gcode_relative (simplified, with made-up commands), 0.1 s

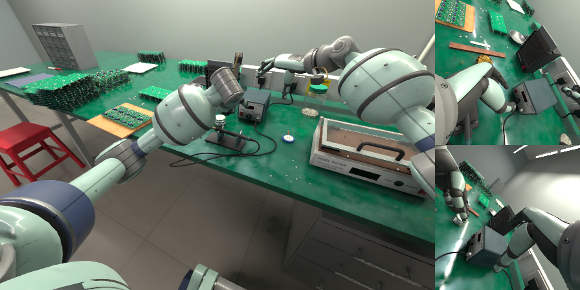R 751 95 155, 37 34 -86, 26 86 45, 96, tips 15 -12 123, 21 106 124, 4 106 125, -13 107 122. L 663 181 100, 75 -40 -52, -22 -90 38, 23, tips 15 -21 124, 15 -74 126, 6 -43 74, -10 -40 66. Camera 124 33 373, 72 30 -63, 39 -92 -1

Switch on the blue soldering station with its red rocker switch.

T1 G91 G1 X1.4 Y-1.5 Z-9.8 A-1.5 B-1.1 C1.5 S96.0
T2 G91 G1 X5.3 Y-1.8 Z-4.4 A0.7 B-0.2 C0.1 S22.4
